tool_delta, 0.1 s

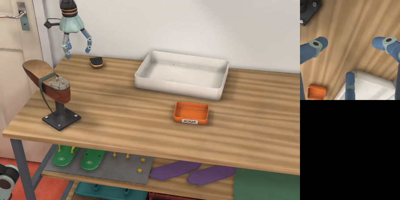R -307 700 1404, 1 100 -1, 39 1 92, 79, tips 0 -47 147, 41 24 147, -41 24 147. Base. Camera 912, -1 56 83, 100 1 0

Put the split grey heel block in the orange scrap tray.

R483441484500500491500t500500500i500500500m500500500
